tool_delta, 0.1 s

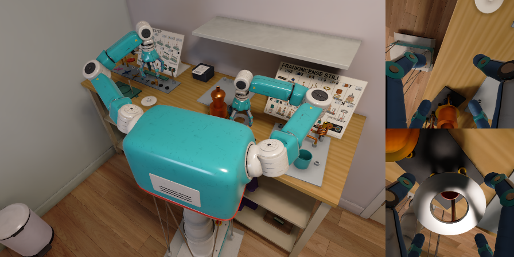R 168 775 848, -1 100 1, 67 1 -75, 110, tips 0 -62 124, 62 0 123, 0 61 124, -61 0 124. L -250 621 1063, 0 100 0, -51 0 86, 80, tips 0 47 123, 47 0 123, 0 -46 123, -47 0 123. Base. Camera 1798, -5 70 71, 100 8 0

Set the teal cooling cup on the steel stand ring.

R505518478500500500501t500500500i499500500m500501500r499500500 L500500500500500500501t500500500i500500500m500500500r500500500 B500500500
